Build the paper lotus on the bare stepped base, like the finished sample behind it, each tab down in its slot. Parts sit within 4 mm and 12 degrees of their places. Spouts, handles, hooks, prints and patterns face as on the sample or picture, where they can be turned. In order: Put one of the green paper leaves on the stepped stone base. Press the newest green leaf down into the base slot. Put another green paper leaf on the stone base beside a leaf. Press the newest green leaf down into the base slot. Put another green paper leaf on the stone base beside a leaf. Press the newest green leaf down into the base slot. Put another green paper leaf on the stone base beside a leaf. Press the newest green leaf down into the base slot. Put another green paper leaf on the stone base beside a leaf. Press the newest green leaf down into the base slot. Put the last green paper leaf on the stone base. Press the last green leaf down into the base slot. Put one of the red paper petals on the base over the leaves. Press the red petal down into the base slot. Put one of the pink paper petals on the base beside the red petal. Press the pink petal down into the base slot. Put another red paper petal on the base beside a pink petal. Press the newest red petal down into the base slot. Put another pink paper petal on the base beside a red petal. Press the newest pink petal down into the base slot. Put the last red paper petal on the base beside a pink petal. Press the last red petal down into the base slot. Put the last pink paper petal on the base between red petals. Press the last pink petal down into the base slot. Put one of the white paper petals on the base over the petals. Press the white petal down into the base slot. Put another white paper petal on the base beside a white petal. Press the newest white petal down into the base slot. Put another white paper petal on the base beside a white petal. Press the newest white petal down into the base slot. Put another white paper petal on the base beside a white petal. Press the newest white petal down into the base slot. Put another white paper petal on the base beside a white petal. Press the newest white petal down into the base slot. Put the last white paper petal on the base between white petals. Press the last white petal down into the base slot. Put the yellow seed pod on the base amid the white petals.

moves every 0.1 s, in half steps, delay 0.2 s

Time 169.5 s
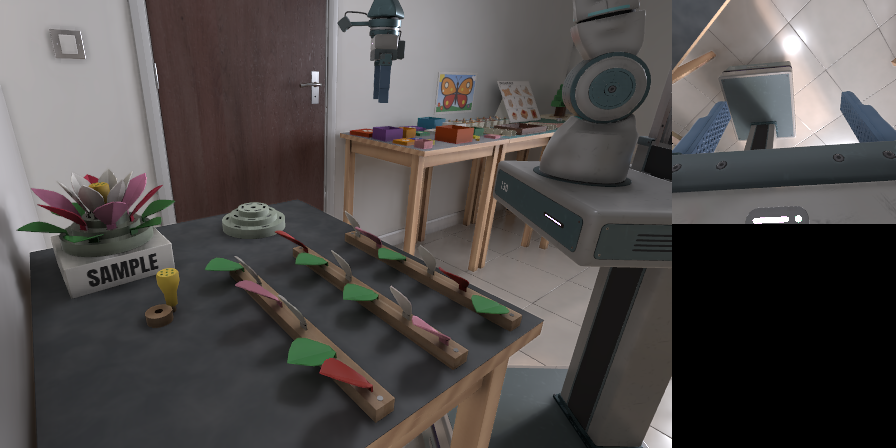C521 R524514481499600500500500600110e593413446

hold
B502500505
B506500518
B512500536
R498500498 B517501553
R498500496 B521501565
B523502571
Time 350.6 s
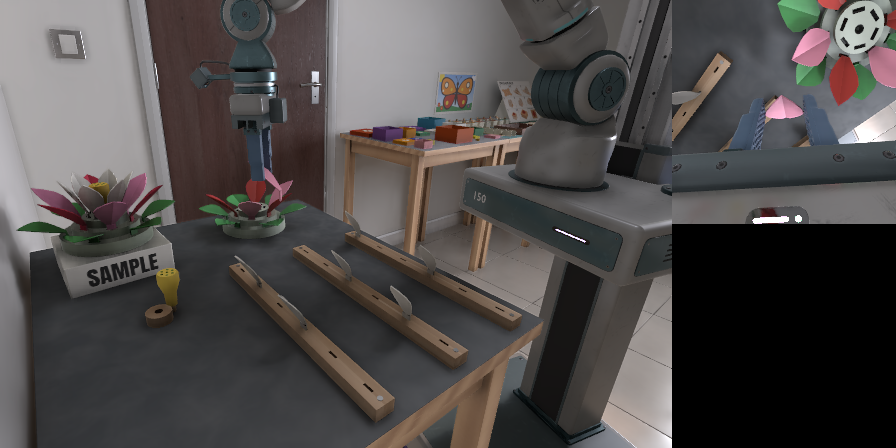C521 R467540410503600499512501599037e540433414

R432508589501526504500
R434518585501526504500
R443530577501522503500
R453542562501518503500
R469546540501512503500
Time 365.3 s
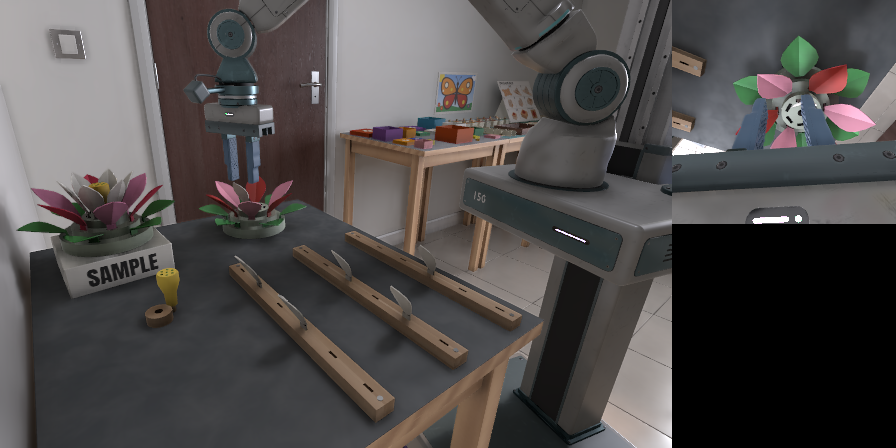C521 R459545420500600500409500542033e532440430

R501512503
R502510505
hold
hold
R502496501
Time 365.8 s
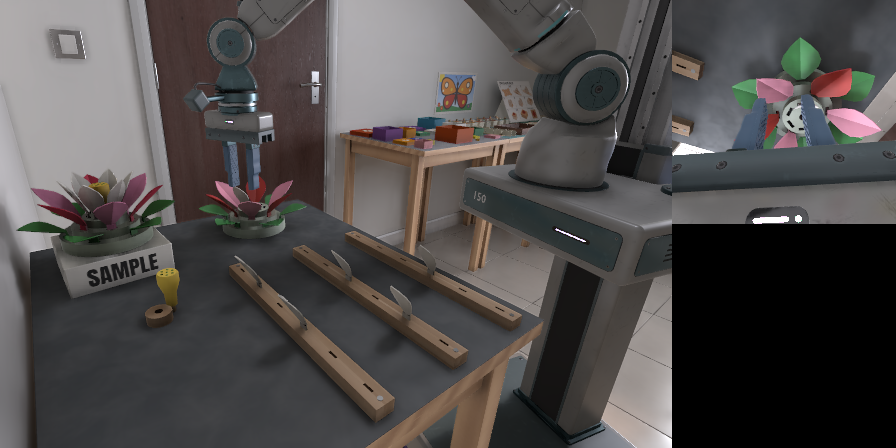C521 R459548420500600500409500542033e530441430

R500486500
R500474494
R502468484502504501503
R507478462502510501500
R512492443503516499500
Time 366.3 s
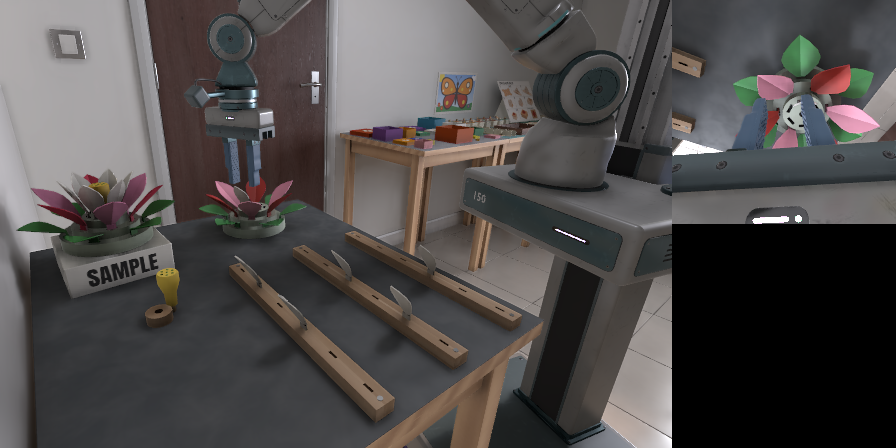C521 R459546420501600500409501542033e531440429

R515498416503520499500
R519498399503526499500
R520498388503528499500
R521500387503530499500
R521504387503530499500
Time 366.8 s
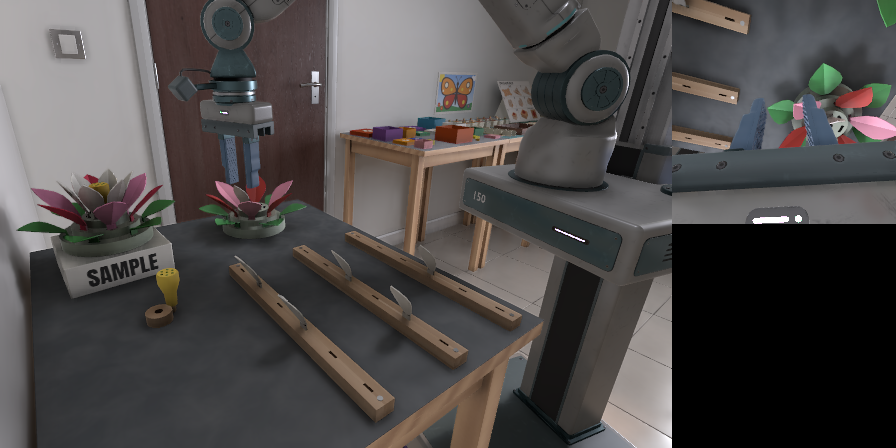C521 R462543403501600502417500556036e534438419

R522510389503530499500
R520522403503526499500
R516536419501520498500
R511542446501514498500
R507544469501508498500
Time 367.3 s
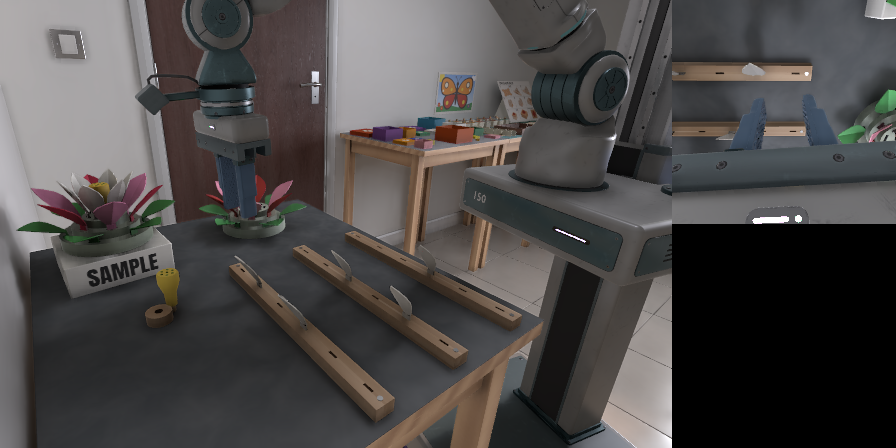C521 R468545374503600504434500575036e534441402

R503536486500504500500
R499526496
R500514500
hold
hold
